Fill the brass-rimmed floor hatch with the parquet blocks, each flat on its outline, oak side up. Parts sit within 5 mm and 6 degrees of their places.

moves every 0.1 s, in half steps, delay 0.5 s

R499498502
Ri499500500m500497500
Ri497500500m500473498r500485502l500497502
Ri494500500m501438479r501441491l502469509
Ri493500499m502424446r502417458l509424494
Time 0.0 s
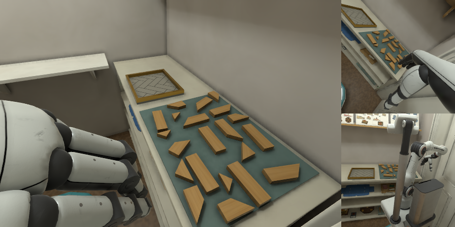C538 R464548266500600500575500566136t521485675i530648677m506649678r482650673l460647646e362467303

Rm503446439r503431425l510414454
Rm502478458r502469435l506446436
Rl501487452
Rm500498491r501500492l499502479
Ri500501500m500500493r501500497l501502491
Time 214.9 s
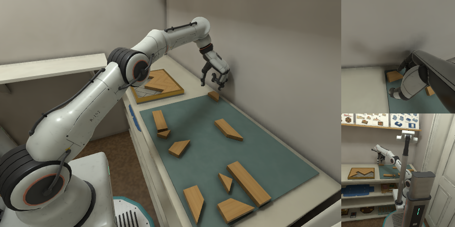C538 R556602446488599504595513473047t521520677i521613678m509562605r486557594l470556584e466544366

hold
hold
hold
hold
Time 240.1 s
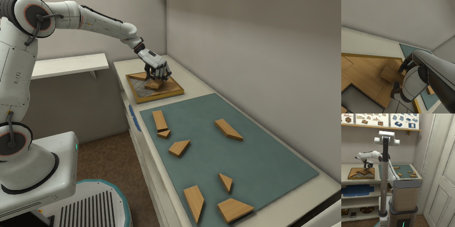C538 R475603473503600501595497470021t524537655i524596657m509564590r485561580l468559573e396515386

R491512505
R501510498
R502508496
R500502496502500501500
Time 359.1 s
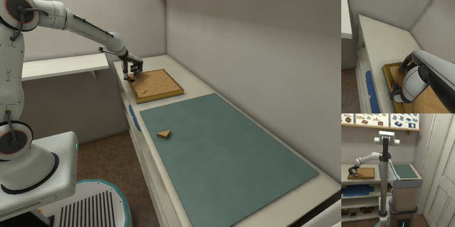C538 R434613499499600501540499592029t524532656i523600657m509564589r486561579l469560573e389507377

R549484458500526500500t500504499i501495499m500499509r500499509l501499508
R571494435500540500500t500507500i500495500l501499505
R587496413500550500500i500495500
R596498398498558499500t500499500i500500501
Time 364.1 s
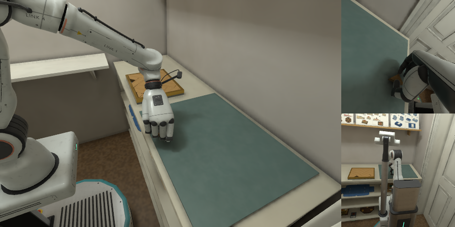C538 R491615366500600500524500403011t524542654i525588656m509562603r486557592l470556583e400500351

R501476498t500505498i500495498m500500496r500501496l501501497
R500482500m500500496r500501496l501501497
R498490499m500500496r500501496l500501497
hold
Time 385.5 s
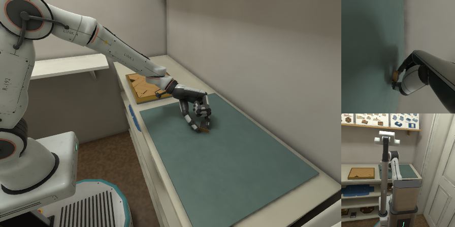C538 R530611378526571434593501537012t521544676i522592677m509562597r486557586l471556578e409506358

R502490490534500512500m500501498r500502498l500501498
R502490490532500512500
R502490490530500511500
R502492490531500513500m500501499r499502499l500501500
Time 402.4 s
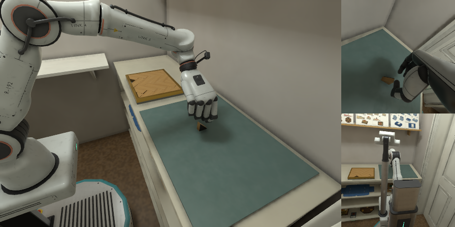C538 R528603376500600500545500411012t524542654i525589656m509561604r486557593l470555583e419512358

hold
hold
R503502499
R504504500
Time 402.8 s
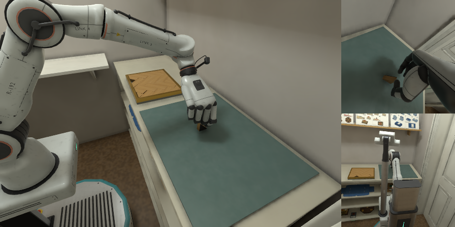C538 R528606376500600500545500411013t524542655i525591656m509562605r486557594l470556585e419512358

R504510500
R503516499
R501522498
R498522499
R496522498
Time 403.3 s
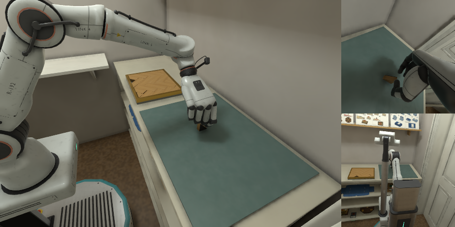C538 R528606376500600500545500411013t524543655i525591656m509562605r486557594l470556585e420513359

R498522499
R498518499
R498512499
R498504499
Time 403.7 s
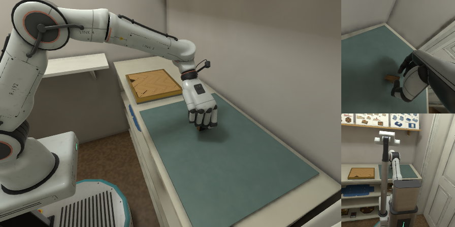C538 R529612376499600500545500411013t524543655i525591656m509562605r486557594l470556585e421514359

hold
R499498497
Rt500503500i500498500
Rt500505500i500495500
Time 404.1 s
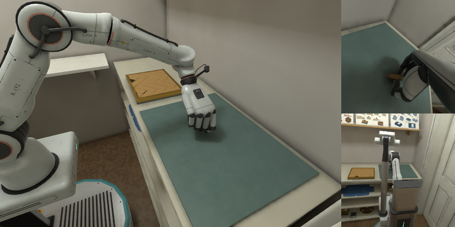C538 R529615376500600500545500411013t524543655i525591656m509562605r486557594l470556585e422515360

hold
Rt500503500i500495500
Rt500502500i501495500
Rt500497500i500499500
Rt500500499i500498499m500500499r500500499l501500499
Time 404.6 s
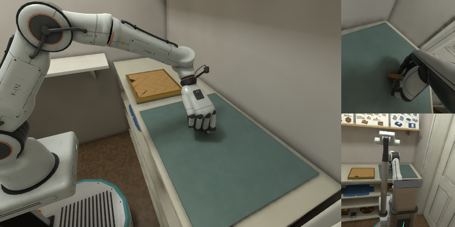C538 R529615376500600500545500411009t524545655i525589656m509562605r486557594l470556585e422515360

Rt501504497i501496497m500500496r500500496l501500496
Rt501507497i501494497m500500495
Rm500500495r500500496l501501496
Rt501507498i501494498m500500495r500500496l501501496
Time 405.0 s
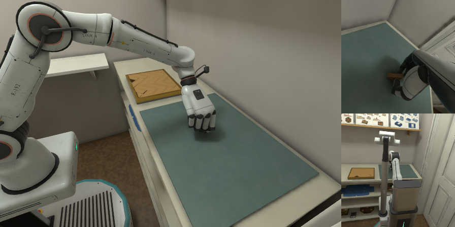C538 R529615376500600500545500411006t524547655i525586657m509562605r486557594l470556585e422515360

R498496499m500500496r500500496
Ri501494498m500500496r500501496l500501497
R498494499i501493498m500500496r500501496l500501497
hold
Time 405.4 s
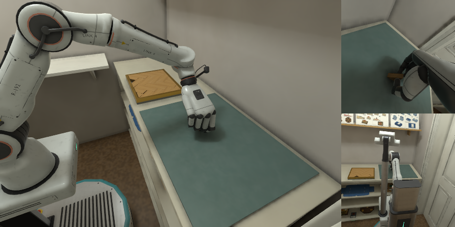C538 R529615376500600500545500411004t525547654i526584655m509562600r486557590l470556581e422515360

Rm500500496r499501496l500501497
hold
Rm500501497r499501497l500501498
hold
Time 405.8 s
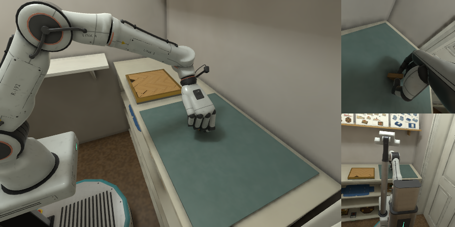C538 R529615376500600500545500411004t525547654i526584656m509562594r486558585l470558576e422515360

Rm500502499r500502499l500501499
R498496499501492498500
R496494498501480498500
R494492499500468500500r499502499
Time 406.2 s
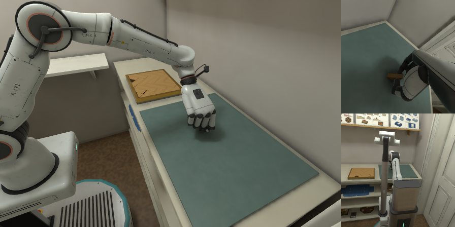C538 R529615376500600500545500411005t525547654i526584656m509563590r486559580l469559573e422515360

R491492501500458500500
R489494500500448500500
R489496500501440498500
R488498502503438499500
R487496501503438499500
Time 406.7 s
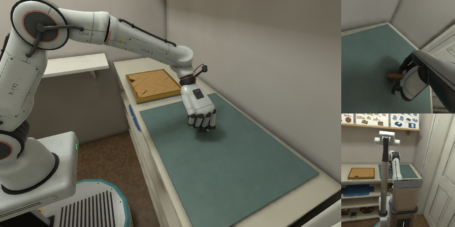C538 R528614376500600500554500416005t525547654i526584656m509564589r486560580l469560572e419511358

R489496500501440498500
R488496502503440499500
R489498500503448499500
R492496499503454499500
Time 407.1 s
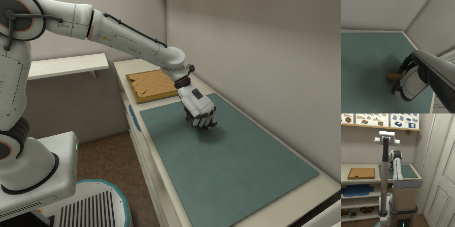C538 R526614377499600499583500444005t525547654i526584656m509564589r485561579l469560572e410505351

R491496501503460499500
R494498499503464499500
R494498499503466499500
R494498499502468501500
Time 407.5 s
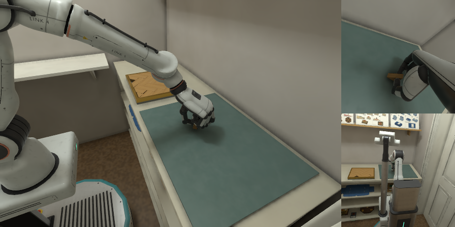C538 R524614378499600499599501486005t525547654i526584656m509564589r485561579l469560572e404501345

R494496499502470501500
R494498499504468502500
R494498499504468502500
R495498502503468499500
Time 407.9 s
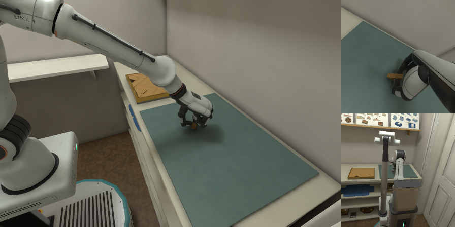C538 R523614378500600499599500516005t525547654i526584656m509564589r485561579l469560572e403500343

R493496501503464499500
R492496503502456501500
R492496503502452501500
R490498502504446502500
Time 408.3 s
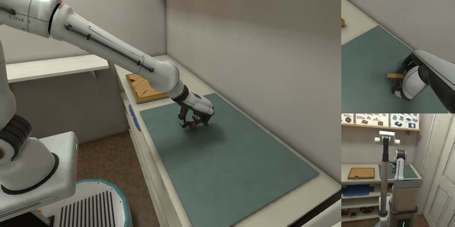C538 R522614378500600499592501539005t525547654i526584656m509564589r485561579l469560572e404500341

R488498502504442502500
R490498502502438501500
R490498502501440503500
R488498502503444503500
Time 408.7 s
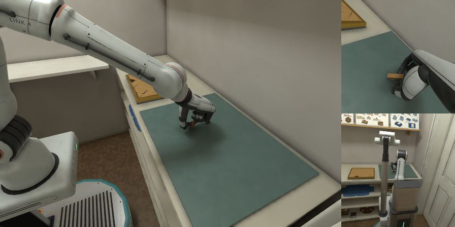C538 R520613378500600499576501564005t525547654i526584656m509564589r485561579l469560572e408502339

R491500501503450503500
R493502501501462503500
R496504500501474503500
R496504500501488503500
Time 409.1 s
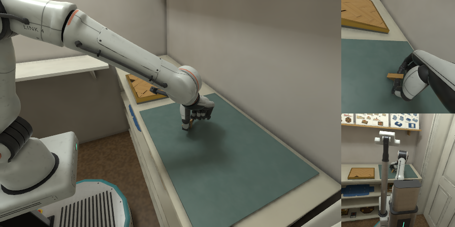C538 R519613379502600499541500591005t525547654i526584656m509564589r485561579l469560572e416506338

R496504498
R498502499
R498502499t501506498i501495498
Rt500502499i500498499
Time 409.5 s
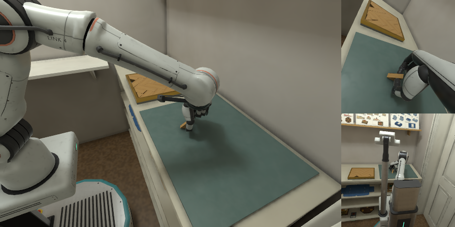C538 R517614379501600500509500600005t525547654i526584656m509564589r485561579l469560572e423511338

Rt500499500i500501500
Rt500499500i500501500
Rt500498500i500502500
Rt500498500i500502500
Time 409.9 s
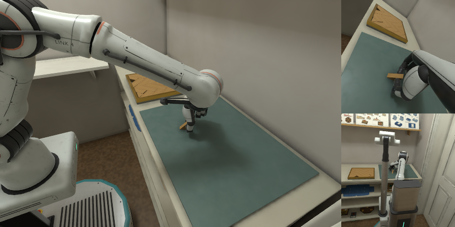C538 R517615379500600500506500600005t525547654i526584656m509564589r485561579l469560572e424511338

Rt500494501i499506500m500499502r500499501l500499501
Rt499490501i498511499m500499507r501496504l501497504
Rt499489500i498512500m500499508r500498505l502496506
Rt499493499i499508500m500500509r500498509l501499506
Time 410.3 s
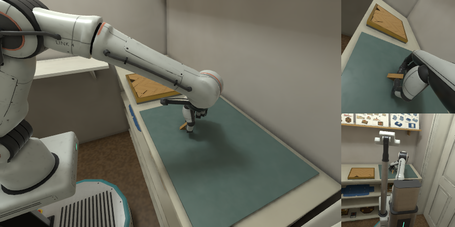C538 R517615379500600500506500600008t525546655i526585657m509564589r485561579l469560572e424511338

Rm500500508r500499507l500499504
Rm500499507r500500503l500500502
Rr500500503l501500502
R498492499r500500503l501500502
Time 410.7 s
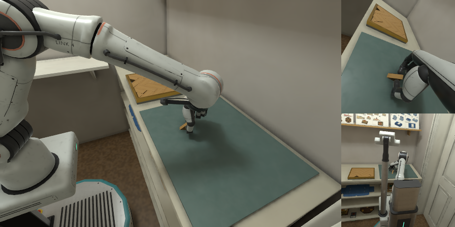C538 R517615379500600500506500600019t524538655i524594656m509563594r486558582l469557575e424511338

R498484499l501500502
R500480500r500500503l500500502
R500482500r500500502l500500502
R499488502
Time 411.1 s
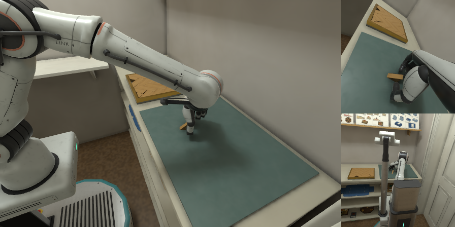C538 R517615379500600500506500600027t523533654i524600656m509562604r486558589l469556580e424511338

R498494504l501499501
R498498510l501499501
R500498515
R501498518
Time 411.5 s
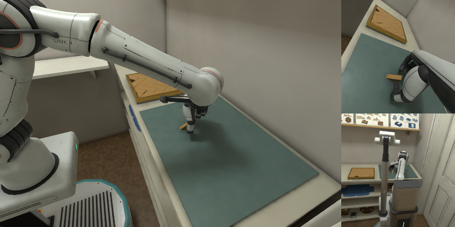C538 R517612379500600500506500600027t523533654i524600656m509562605r486557593l469556583e423511338

R500498520
R498498521
R498498521
R498498519
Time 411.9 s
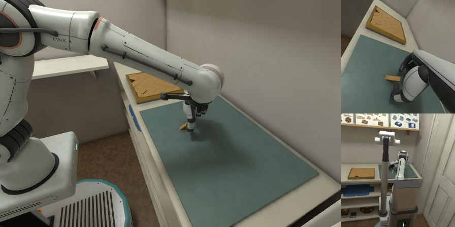C538 R517611381500600500506500600027t523533654i524600656m509562605r486557594l470555584e423511339

R499498517
R499492513
R499486508
R499482502
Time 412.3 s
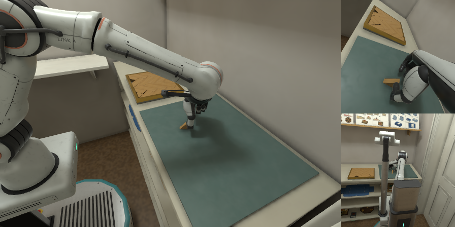C538 R517611386500600500506500600027t523533654i524600656m509562605r486557594l470555584e424511340

R500482500
hold
R498494499
R498498499
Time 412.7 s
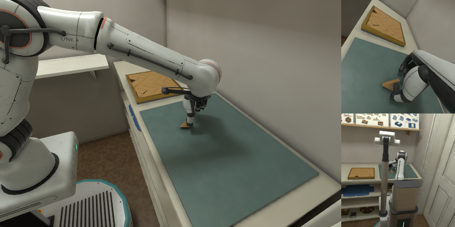C538 R517611389500600500506500600027t523533654i524600656m509562605r486557594l470555584e424511341

hold
Rt500504500i500498500
R498498499500506500500t501507500i501495500
R497498497500518500500
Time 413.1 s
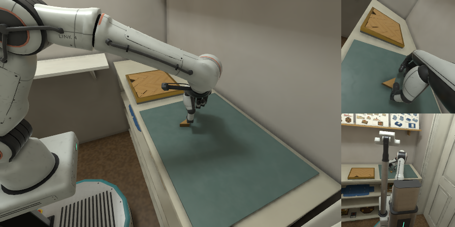C538 R517608389500600500506500600027t523533654i524600656m509562605r486557594l470555584e423511341

R497498497500532500500t500499500i500499500
R495498496500542500500t500501499i500498499m500500499r500500498l500501499
R495498496500552500500t500498500i500498500m500500501r500500499l500501500
R496498494499560497500i500499500
R496496494499562497500t500503499i500496499m500500499r500500499l501500499
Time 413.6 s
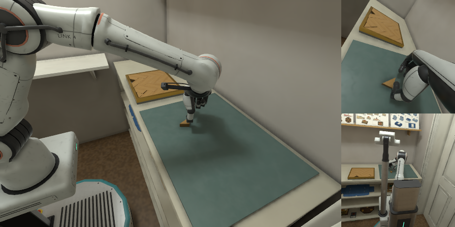C538 R517608389500600500512500599019t524539654i524596656m509562605r486557594l470555584e422510341

R495496496499562497500t500501500i500499500m499500500r500500501l500499500
R495498496499556497500t500504499i500497499m500500498r500500499l500500499
R495498496499546497500t500500501i500500501m500500501r500500501l500500501
R495498496498542499500t500501501i500501501
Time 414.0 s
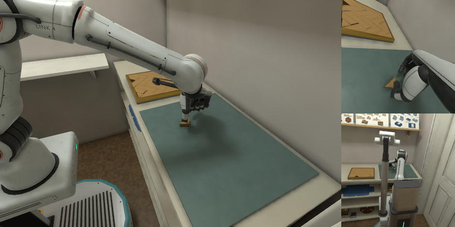C538 R517608388499600500549501587019t524537654i524594656m509562605r486557593l470556584e412504341

R497498497498540499500
R497496497497536497500
R496496498498532499500
R496498498498532499500
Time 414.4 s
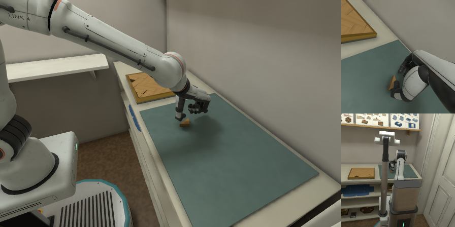C538 R517608387499600501580500560015t524540654i524592656m509561604r486557593l469556584e402500341

R499498497498534499500
R497498497498534499500
R497498497498534499500
R498498495496540498500
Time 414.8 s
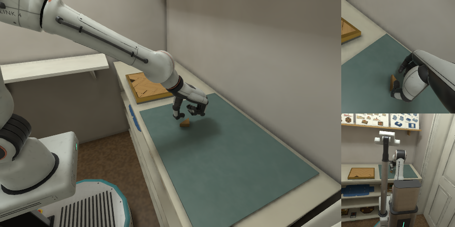C538 R516608387499600501595501533016t524540655i524593657m509561605r486557594l470556584e398498342

R498498495496548500500
R498498495498554499500
R498498495498558499500
R498498495497562501500
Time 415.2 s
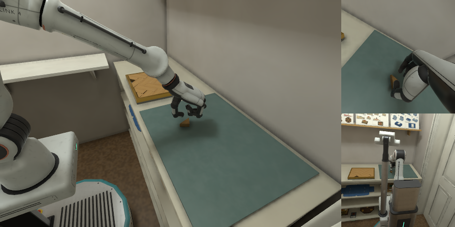C538 R516608386499600501600500507016t524540655i524593657m509561605r486557594l470556584e397498343

R498498495496562500500
R498498495496560500500
R497498497497554501500
R497502497499546502500
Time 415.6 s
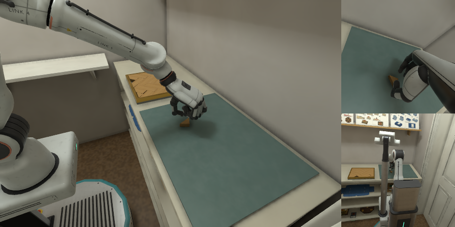C538 R515607385500600502594501466016t524540655i524593657m509561605r486557594l470556584e398499347

R497506497497534501500
R497510497497520501500
R496510498499508502500
R499508497
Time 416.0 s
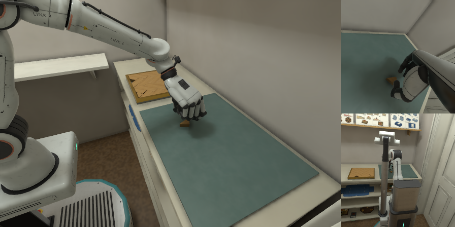C538 R515607385501600501574500432016t524540655i524593657m509561605r486557594l470556584e405503354

R499506497
R499504497
hold
hold
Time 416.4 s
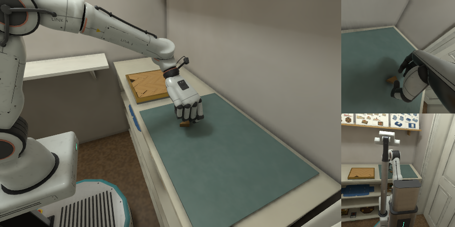C538 R515609384500600500561500421016t524540655i524593657m509561605r486557594l470556584e409505357

R499504497
R501510498498502499500
R501516498
R499516497
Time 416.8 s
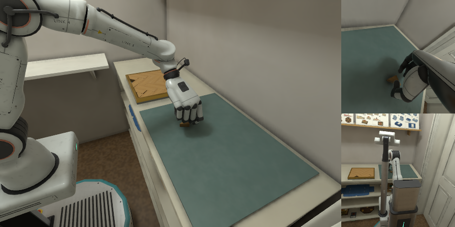C538 R515611384500600500561500421016t524540655i524593657m509561605r486557594l470556584e409506357

R498512495
R499508497
R500504500
R500502500
hold
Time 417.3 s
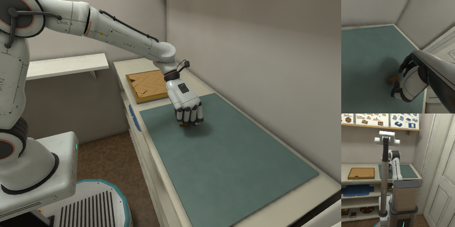C538 R515613384500600499560499420016t524540655i524593657m509561605r486557594l470556584e410507358

Rt500503500i500497500
Rt500505500i500495500
Ri500494500
Rt500499500i500498500
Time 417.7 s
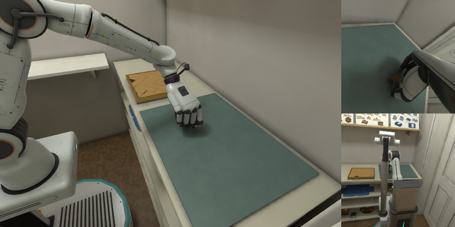C538 R515615384500600499560499420016t524540655i524593657m509561605r486557594l470556584e411507358

Rt501501498i501496497m500500499r500500499l501500499
Rm500500497r500500497l501500497
Rt501504499i501496499m500500496r500500496
R498494499t500504499m500500496r500501496l500501497
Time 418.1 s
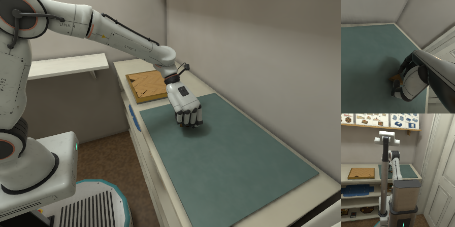C538 R516615384500600499560499420012t524543655i524590657m509561605r486557594l470556584e411507358

R498486499i500497500m500501497r500501497l500501497
R499478497t500506498i500495498m500501497r500501497
R499470497m500501497r500501497l500500498
R499470497t501507498i501494497m500500497r499501497l500501498
R498476499
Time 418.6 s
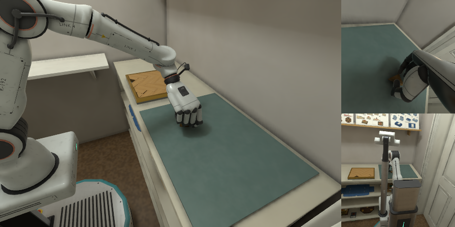C538 R515615384500600499560499420011t524543654i525588657m509561600r486558589l470556581e411507358

R498486499t501508497i501492497m500500497r500501498l501501498
R498490499
Rt501510496i501491496m500501497r500501497l501500498
hold
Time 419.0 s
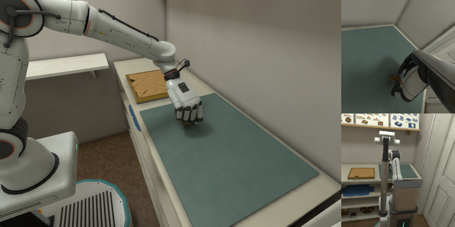C538 R516610384500600500560499420011t524543654i525588657m509563597r486559586l469557578e409506357

R499498497t502511496i502490496m500500498l500501498
Ri502489495m500500498r499501498
Rt502512495m500500498l500501498
Ri502488495m500501498r500501498
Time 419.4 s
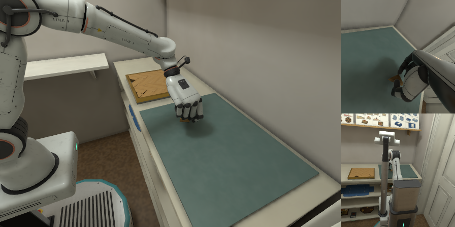C538 R515608384500600499560499420011t524543655i525588657m509563594r486559584l470558576e409505357

R497494507500498500500
R492486525500492500500
R485480550500486500500
R477478575501480498500
R468484595502474501500
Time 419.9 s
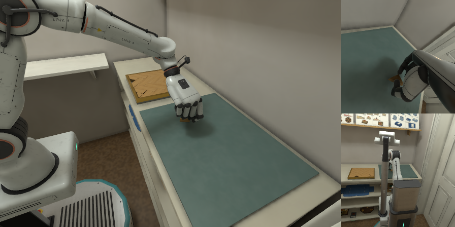C538 R515608384500600499560499420011t524543655i525588657m509563591r485560581l469559573e409505357

R459492611502468501500
R453498615502466501500
R445498613503466499500
R437498617503464499500
